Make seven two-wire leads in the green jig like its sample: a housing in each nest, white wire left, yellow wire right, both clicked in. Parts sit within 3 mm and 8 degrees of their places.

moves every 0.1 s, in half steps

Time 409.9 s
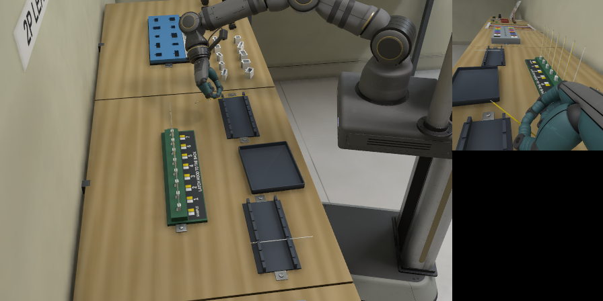C539 R494690541561574472457501410000t515534590i516543591m506536556e550636579

R437474455466564447500
R438474453462564449500
R439474455456564452500
R440474453451564456500
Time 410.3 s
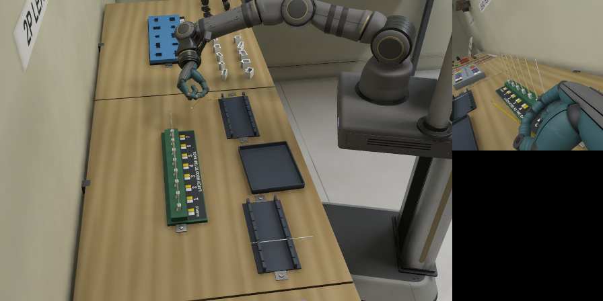C539 R484685532562544435427502431000t515534590i516543591m506536556e548645579

R442476453449566462500
R444478449447566466500
R447486438446564472500
R450492426448560478500
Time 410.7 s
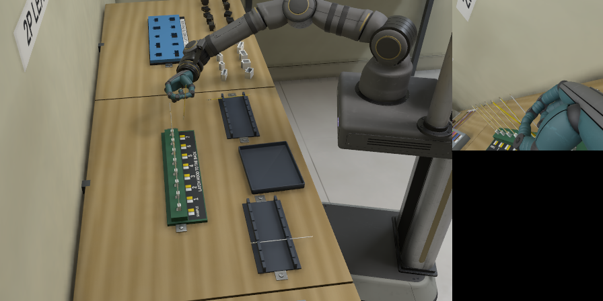C539 R473680522538508408407503462000t515534590i516543591m506536556e550646585

R459498431457548485500
R472500450471536492500
R486500473484520497500
R495498490
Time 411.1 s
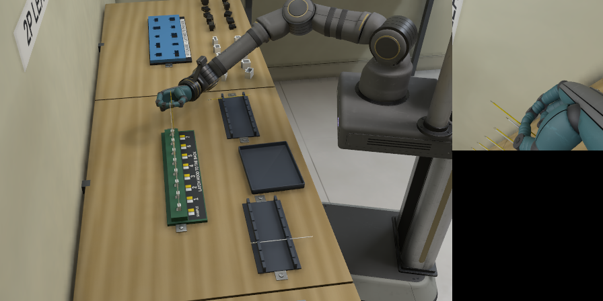C539 R466679512515486402401504484000t515534590i516543591m506536556e550652586

hold
hold
hold
hold
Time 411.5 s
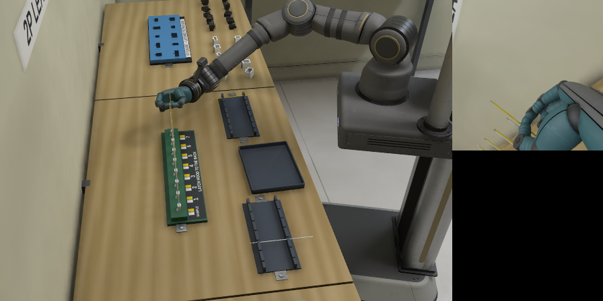C539 R466679512514485402401504485000t515534590i516543591m506536556e550652587

hold
R500506494
R499510490498500502500
R499512490
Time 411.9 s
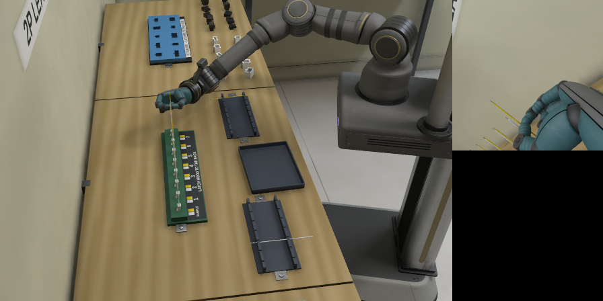C539 R466680511514485402401503485000t515534590i516543591m506536556e550653586

R498510494
R500508498
R500508500
R500508500
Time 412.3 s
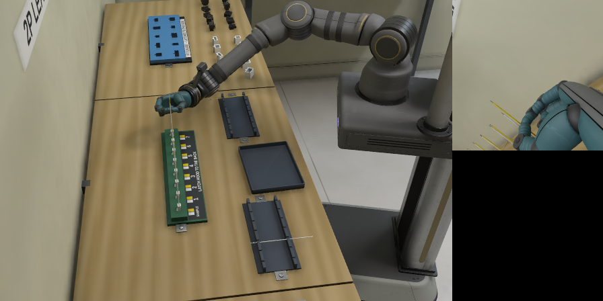C539 R466681510514485402401503485000t515534590i516543591m506536556e550655585

R500510500
hold
hold
hold
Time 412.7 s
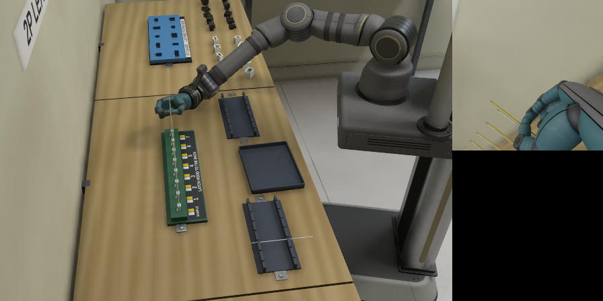C539 R465683510514485402401503485000t515534590i516543591m506536556e549656585

hold
hold
hold
R500500500t501503499m500501500
R500502500m500500501
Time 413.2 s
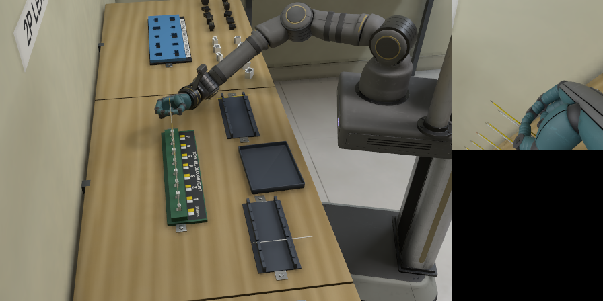C539 R465683510514485402401503485000t515534590i516543591m506536556e549656585

R500504500m500500502
R500506502m500500502
R500506502m500500502
R500506502
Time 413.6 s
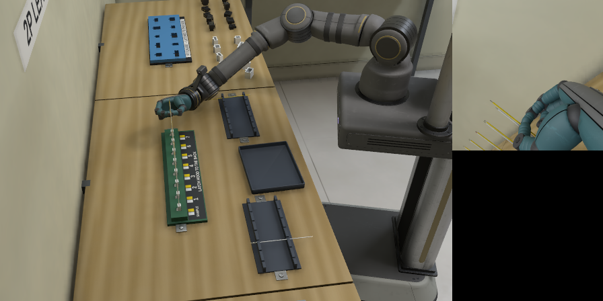C539 R465684510514485402401503485000t515534590i516543591m506537558e549656584

R500510502
R500514502
R502516500
R502516500
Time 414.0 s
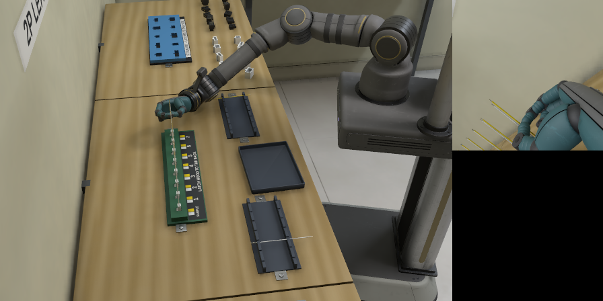C539 R465685510514485402401503485000t516534590i516543591m506536559e549658584

R500514500
hold
R500504500
hold
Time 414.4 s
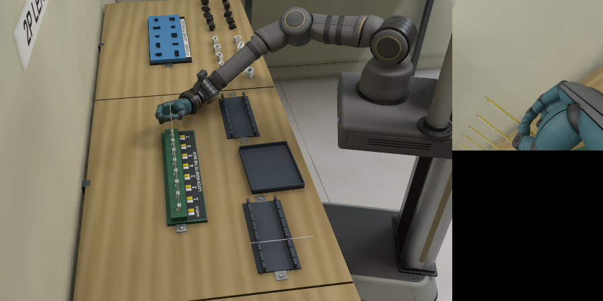C539 R466687510514485402401503485000t516534590i516543591m506536559e549659584

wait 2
Rt500502499i500498499
Rt501500500i500499500
Rt500499500i500501500
Rt500498500i500502500
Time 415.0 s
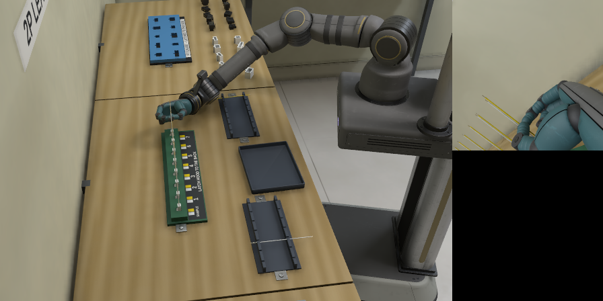C539 R466687510514485402401503485000t516533590i516543591m506536559e549659584

Rt500497500i500503500
Rt499493500i499508500m500500501
Rt499495500i499508500m500500503
hold
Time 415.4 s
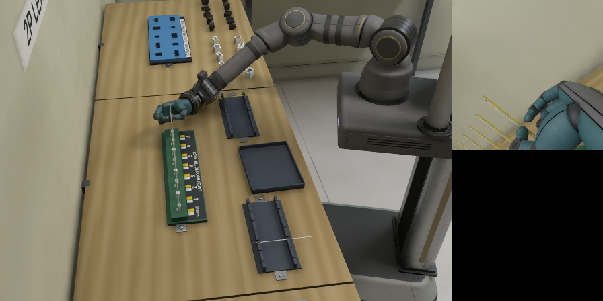C539 R466687510514485402401503485004t515527590i515551591m506536560e549659584

hold
Rm500500501
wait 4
R500496502
R500490502502500500500
R500484502
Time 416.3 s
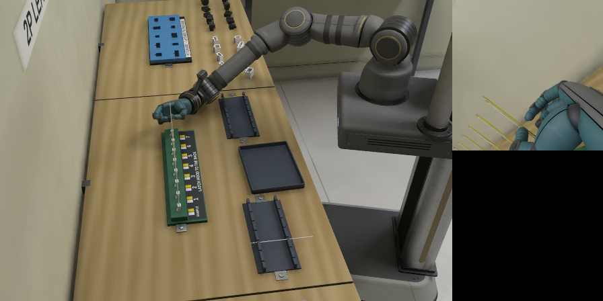C539 R465687510514485402401503485005t515527590i515552591m506536562e549658584

R502482502
R502486502502500500500
hold
R500494502
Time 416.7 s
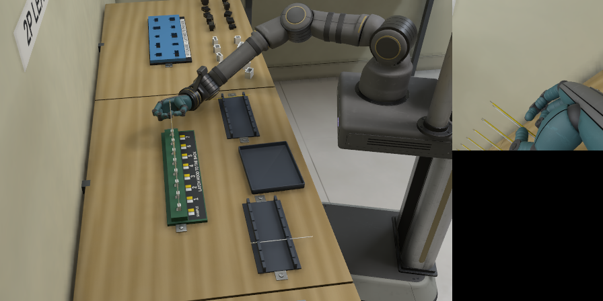C539 R466684510514486402401503485005t515527590i515552591m506536562e549656585

hold
R500498500t499505500i500495500
hold
Rt500504500
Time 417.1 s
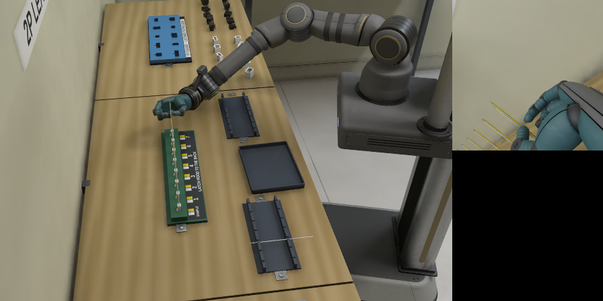C539 R466684511514486402401503485002t515529590i515550591m506536562e549656585

Rt500503500i500495500
hold
Rt500503500i500495500
Rt500503500i500497500
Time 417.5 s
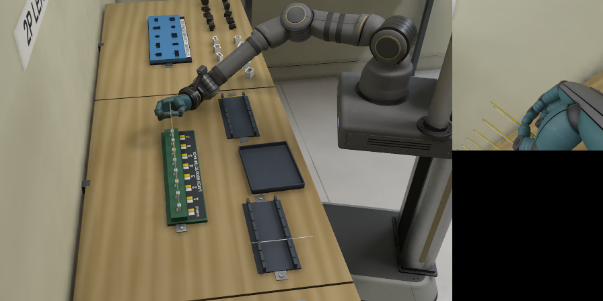C539 R466684510514486402401503485000t514532590i516545592m506536562e549656585

Rt500504500
Rt500501499i500498499
Rt501502499i501496498m500500499
Rt501504497i501495496m500500497
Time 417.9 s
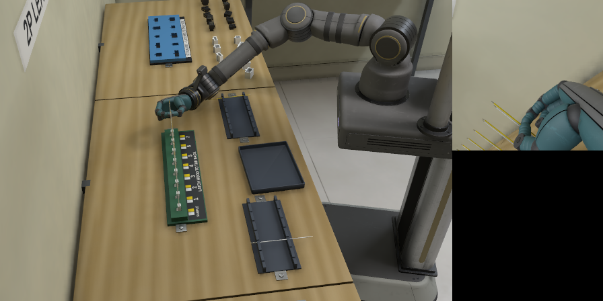C539 R466684510514486402401503485000t514534591i516543592m506536562e549656585

Ri501495497
Rm500500497
Rm500500497
hold
Rm500500497
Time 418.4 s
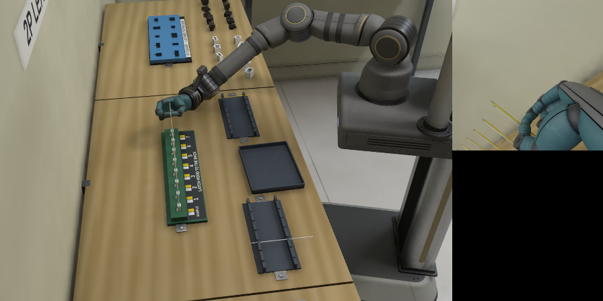C539 R466684510514486402401503485000t515534590i516543592m506537556e549656585

hold
hold
R500504502t501508495i502492495m500501498
R500510502t502513492i503488491
R500514500t502515490i503486489
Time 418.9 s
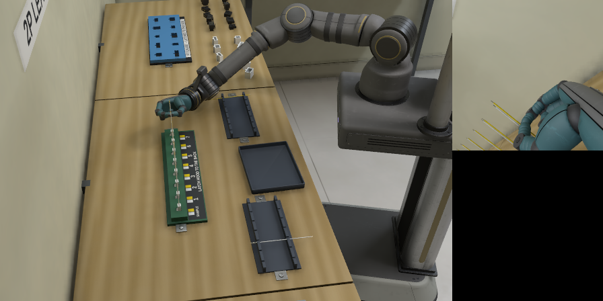C539 R466684511514486402401503485000t515534590i516543592m506537554e549656584

R502518500i503486490
R500516500t502515490
Rm500500499
hold
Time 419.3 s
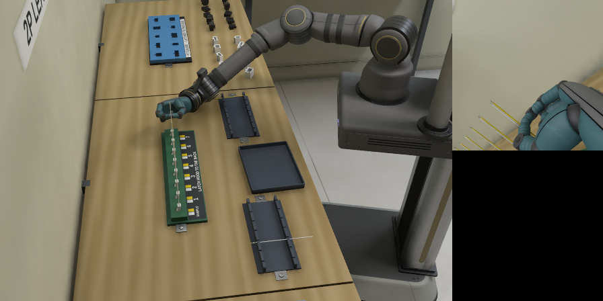C539 R466686511514486402401502485000t515534591i516542592m506538553e549657584

hold
hold
hold
R500504500t501508495i501493495
R500502500t499500500i500499500
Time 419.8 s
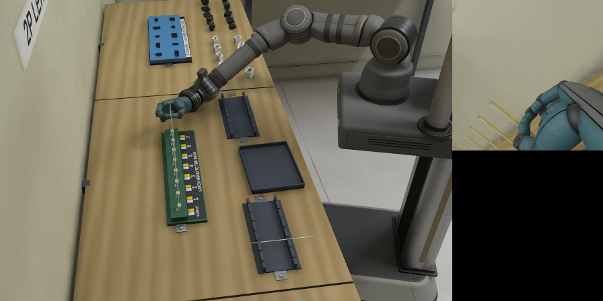C539 R466686510514486402401503485000t515534591i517542592m506538553e549657584

R500500500t500499500i500501500
R502498502t499498500i499502500
R511496513500498500500t500497500i500503500
R526496520504496500500t500494500i499507500m500499503
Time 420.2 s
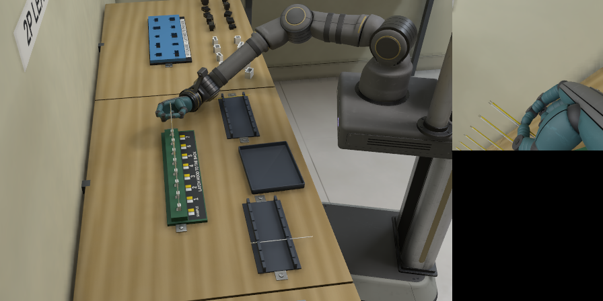C539 R466686511515486402401503485000t515531591i516545592m506537553e549657585

R569498514514486503500t500493500i499509500m500499506
R607500492526474506500t500496500m500499506
R620504455539458513500i499503500m499500505
R611508421549446518500m499500504
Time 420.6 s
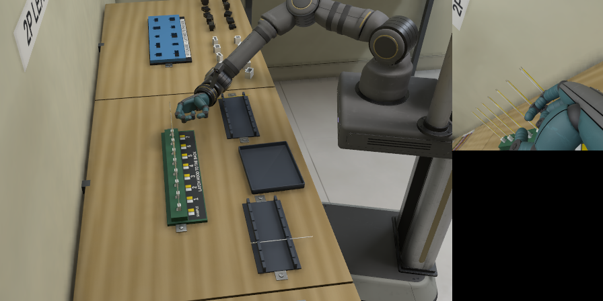C539 R481686510527499404404503473005t515526591i515552592m506536559e553647591

R591510393552440524500
R578510380552438528500m500500502
R570510377549440534500
R570510377547440540500
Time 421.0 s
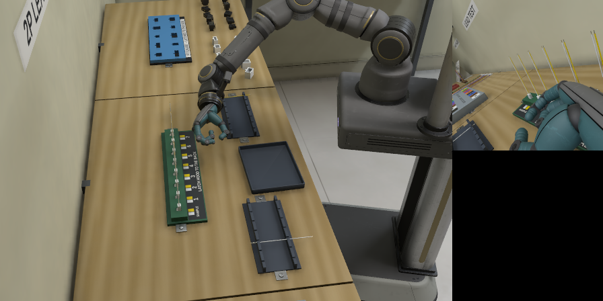C539 R498690489558537427421502439006t515526591i515552592m505536562e549637577

R570510377545440544500
R572510375540440547500
R574510376536440549500
R576512376530440553500
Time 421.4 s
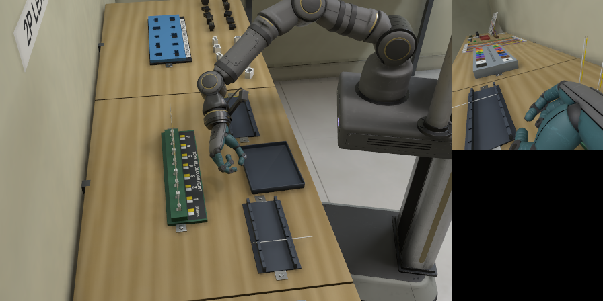C539 R510693468563568462448501415006t515526591i515552592m505536562e549632556

R576512378526442554500
R576512378522442556500
R578512378515442557500
R580514380509442559500
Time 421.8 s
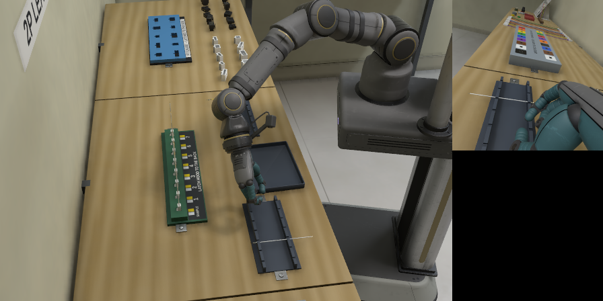C539 R522697448545589491480501402006t515526591i515552592m505536562e553632536

R579514386505442559500
R575512394502446556500
R559510416498458544500
R543508441495470532500
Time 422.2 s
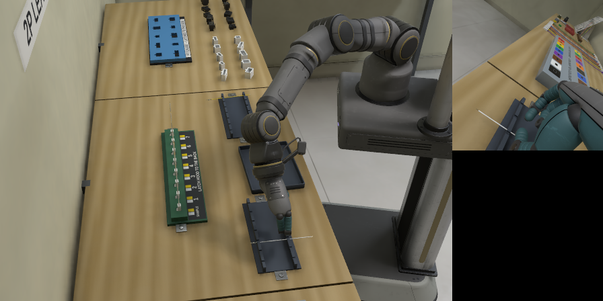C539 R533699431516599502510501401006t515526591i515552592m505536562e560634521

R520504470
hold
hold
R500498502500500500500
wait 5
R500498504
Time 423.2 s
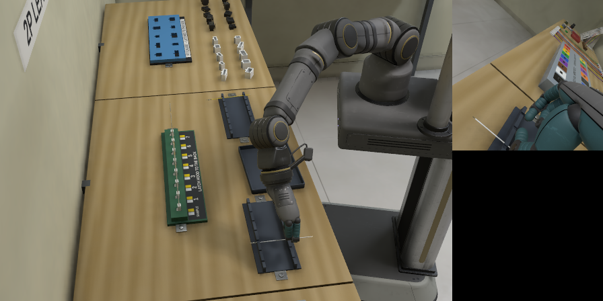C539 R534700428511599502515500401006t515526591i515552592m505536562e562635518

hold
hold
hold
R490500501t500503500i500497500
R478504502t500505500i501495500
